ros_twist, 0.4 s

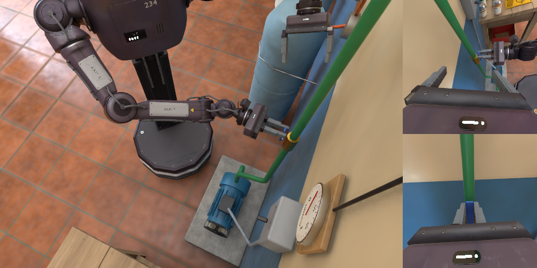R 522 325 1050, 71 70 -1, 70 -71 5, 19. L 394 416 1228, 71 -25 -66, -61 -69 -39, 110. Camera 813 -39 1878, -41 12 -90, 34 94 -3

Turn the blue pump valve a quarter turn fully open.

right_twist: {linear: {x: -0.011, y: 0.009, z: -0.002}, angular: {x: -0.19, y: -0.21, z: -0.01}}
right_gripper: {position: 0.000}
left_twist: {linear: {x: 0.002, y: -0.002, z: 0.001}, angular: {x: 0.00, y: 0.00, z: 0.00}}
left_gripper: {position: 0.110}
